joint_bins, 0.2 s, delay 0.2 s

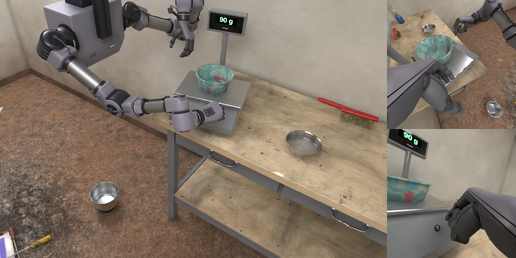R joints 51 -10 63 63 -79 -36, 664 51 931, -9 70 -71, 52 64 57, 0, tips 21 44 80, 20 47 125, 5 44 74, -11 40 66, -27 38 60. L joints 36 56 127 -91 111 -128, 326 240 1041, -33 -34 -88, -95 11 31, 60, tips 15 -10 124, 24 -84 125, 5 -84 125, -14 -84 122, -36 -85 110. Torso joints 326. Base. Camera 1153 -918 1733, -40 66 -64, 83 55 5

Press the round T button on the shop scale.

125 125 124 126 132 122 0 128 128 128 128 128 128 128 128 128 128 128 128 128 128 128 129 126 128 127 129 128 158 128 128 128 128 128 128 128 128 128 128 128 128 128 128 128 128 128 128 128
